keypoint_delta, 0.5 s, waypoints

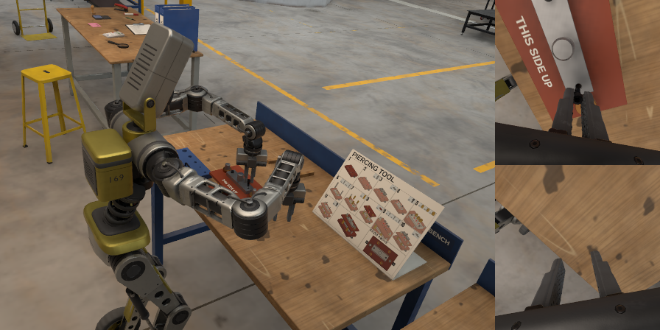R 199 840 1094, 0 100 0, 100 0 6, 35. L 97 879 1361, 1 100 0, 100 -1 4, 12. Base. Camera 1032, 5 51 86, 99 -10 0

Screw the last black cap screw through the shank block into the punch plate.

R499501500 L502512502488500499512500501 B500500500
